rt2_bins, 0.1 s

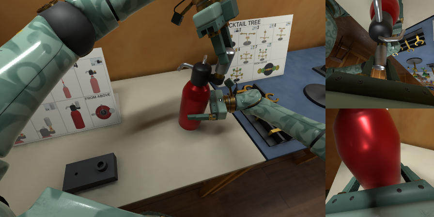R 503 0 980, -15 97 -21, 99 15 -1, 94. L 501 -61 1201, -21 -53 -82, 93 -36 -1, 33. Base. Camera 132 18 1397, 62 15 -77, 24 -97 0

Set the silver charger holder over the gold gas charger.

0 128 128 128 128 128 128 68 128 129 126 128 128 128 211 128 128 128
